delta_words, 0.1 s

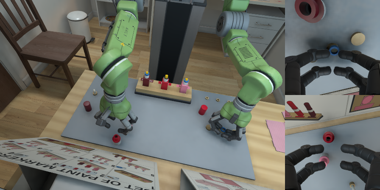R -69 511 295, -4 100 -6, -93 -1 36, 29, tips 19 -22 130, 18 23 131, -18 22 130, -18 -22 130. L 330 566 306, -11 98 -13, 77 0 -63, 14, tips 18 17 130, 18 -12 130, -18 -9 129, -18 10 129. Base. Camera 1326, 3 76 65, 100 -4 0

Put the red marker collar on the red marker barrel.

R right 4 down 15 near 12 tipnear 1 ccw 7t500500500i500501500m500500500r500500500 L right 0 tipaway 0 close 14t500498499i500504498m500500500r500500500 B500500500
